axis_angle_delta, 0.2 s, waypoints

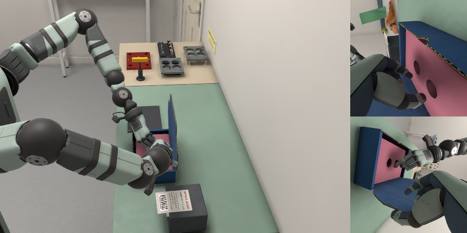R 601 16 154, 57 42 -71, -59 81 0, 22, tips 13 15 104, 13 63 105, 6 37 63, -9 34 55. L 538 163 69, 64 7 -76, -11 99 -1, 22, tips 13 -16 104, 13 -64 106, 5 -36 62, -8 -34 55. Base. Camera 603 -710 878, 1 79 -61, 100 2 3

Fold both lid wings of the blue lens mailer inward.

right position: -0.1 0.0 0.0; gripper: 2.2; index: 0.0 -0.1 0.0; middle: 0.0 0.0 0.0; ring: 0.0 0.0 0.1
left position: -0.3 3.2 3.4; rotation: -0.02 -0.16 -0.99 6.6; gripper: 2.2; thumb: 0.0 0.1 0.0; index: 0.0 0.1 0.0; middle: -0.1 0.0 0.0; ring: 0.0 0.0 0.0
base: 0.0 0.0 0.0
